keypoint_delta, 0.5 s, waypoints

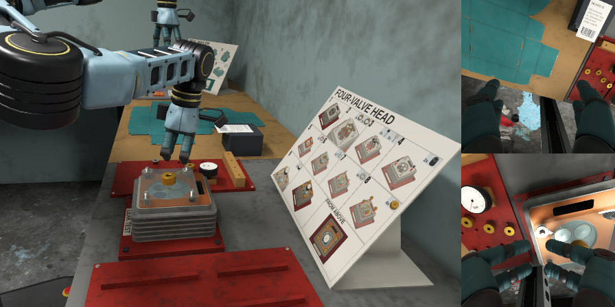R -98 301 653, -14 99 0, 0 0 -100, 18, tips 19 -17 109, 19 17 109, -19 17 109, -19 -16 109. L -197 123 1111, 0 100 0, 48 0 -88, 112, tips 19 66 131, 19 -66 131, -19 -66 131, -19 66 131. Base. Camera 1213, 3 38 92, 100 -7 0

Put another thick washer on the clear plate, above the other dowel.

R404543630489501491514501486t500500500i500500500m500500500r500500500 L500500501 B500500500
